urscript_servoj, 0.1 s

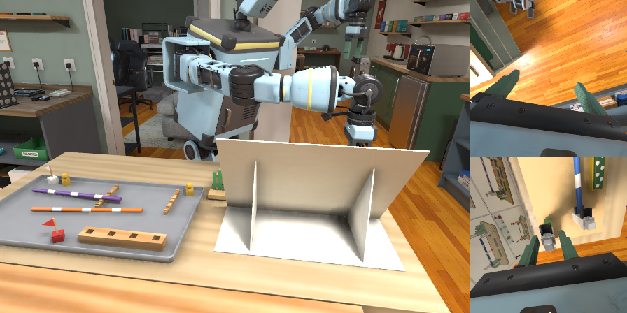R joints 103 15 -80 46 81 -93 -5, 645 -177 993, 0 0 -100, -58 82 0, 39. L joints 19 119 18 109 124 -97 26, 346 430 1230, 0 0 -100, 0 100 0, 110. Torso joints 473. Base. Camera 918 -953 1339, -62 68 -40, 73 68 1
servoj([1.7933, 0.2587, -1.4028, 0.8061, 1.4136, -1.6218, -0.0801]) # right
rq_move(164) # right
servoj([0.3276, 2.0773, 0.3227, 1.9002, 2.1651, -1.6959, 0.4473]) # left
rq_move(0) # left
set_torso([0.473])
set_base([0.000, 0.000, 0.0000])

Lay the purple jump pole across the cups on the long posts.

servoj([1.8195, 0.2595, -1.3897, 0.8100, 1.4181, -1.6541, -0.0774]) # right
servoj([0.3289, 2.0764, 0.3220, 1.9009, 2.1647, -1.6964, 0.4475]) # left
set_base([0.000, 0.000, 0.0001])
